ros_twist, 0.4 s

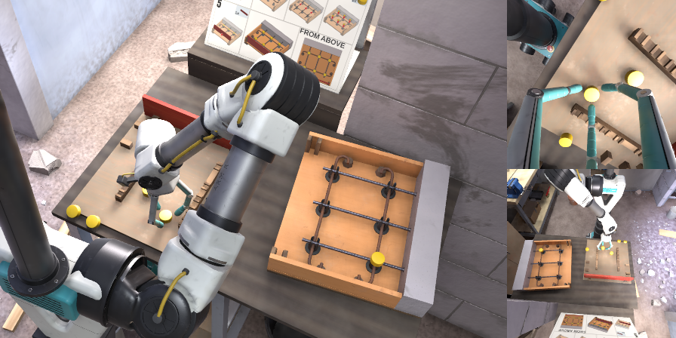R 371 -8 28, 0 0 -100, 100 7 0, 44, tips 0 -28 199, 25 14 199, -25 14 199. Base. Camera -236 -400 1243, 55 16 -82, 37 -93 6

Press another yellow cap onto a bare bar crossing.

twist: {linear: {x: 0.000, y: -0.001, z: -0.005}, angular: {x: 0.00, y: 0.00, z: 0.00}}
gripper: {position: 0.029}
thumb: {thumb_x: 0.000, thumb_y: 0.017, thumb_z: 0.000}
index: {index_x: -0.013, index_y: -0.007, index_z: 0.000}
middle: {middle_x: 0.013, middle_y: -0.006, middle_z: 0.000}
cmd_vel: {linear: {x: 0.000, y: 0.000}, angular: {z: 0.000}}
